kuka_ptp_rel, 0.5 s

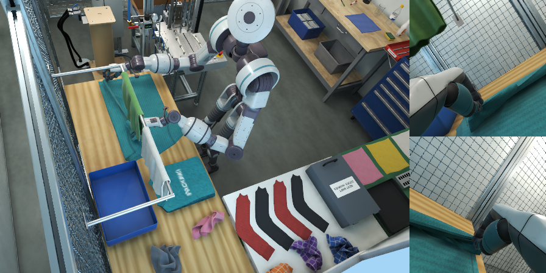R joints 15 25 6 98 10 -32 15, 735 -464 54, 54 -10 -83, 82 -15 55, 0, tips 19 50 153, 30 58 154, 6 64 154. L joints 22 21 -37 114 -29 -55 52, 666 49 82, 56 -1 -83, -83 1 -56, 0, tips 19 -51 153, 30 -63 155, 4 -61 155. Torso joints 539. Base. Camera 968 1044 1669, -36 -44 -82, -90 39 19

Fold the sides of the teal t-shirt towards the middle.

R: PTP_REL {A1 -1.52, A2 -0.97, A3 0.48, A4 -0.60, A5 -0.69, A6 3.42, A7 -0.06}
L: PTP_REL {A1 -3.71, A2 -0.13, A3 -0.10, A4 -1.53, A5 -5.24, A6 3.78, A7 3.76}
